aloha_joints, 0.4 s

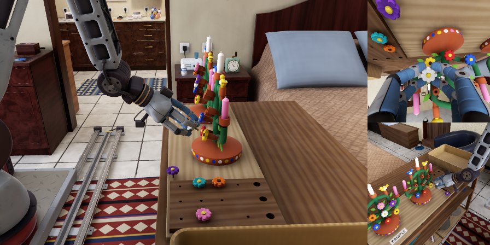R joints -54 24 140 56 -41 -100, 696 319 150, 78 13 -62, -9 99 10, 9, tips 19 -13 145, 18 12 145, -18 12 145, -18 -13 145. Torso joints 386. Base. Camera 652 -433 512, 3 90 -42, 100 -4 -1
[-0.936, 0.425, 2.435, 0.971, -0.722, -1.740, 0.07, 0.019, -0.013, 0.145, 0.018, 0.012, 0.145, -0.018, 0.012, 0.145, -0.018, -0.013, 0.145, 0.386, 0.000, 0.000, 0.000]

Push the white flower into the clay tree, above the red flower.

[-1.127, 0.576, 2.282, 1.231, -1.049, -1.879, 0.00, 0.018, -0.003, 0.141, 0.018, -0.002, 0.139, -0.018, -0.002, 0.138, -0.018, 0.004, 0.138, 0.386, 0.000, 0.000, 0.000]
